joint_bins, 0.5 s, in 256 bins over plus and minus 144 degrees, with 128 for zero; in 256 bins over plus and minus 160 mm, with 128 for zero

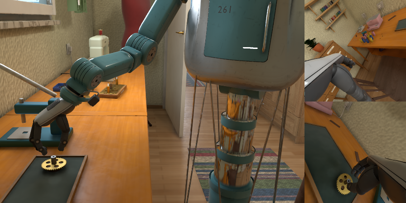R joints 29 14 -16 65 -7 -60 48, 563 -322 72, 0 0 -100, 85 -53 0, 27, tips 15 26 124, 24 67 125, 7 68 125. L joints 7 39 -4 132 24 -94 36, 406 319 269, 0 0 -100, -98 -19 0, 96, tips 15 12 123, 21 -106 124, 4 -106 125. Torso joints 422. Base. Camera 959 284 413, -78 -55 -29, -58 81 2

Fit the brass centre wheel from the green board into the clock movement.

128 127 128 124 127 131 129 64 128 129 128 128 126 128 128 126 128 128 128 128 128 128 128 128 255 128 128 128 128 128 128 128 128 128 128 128 128 128
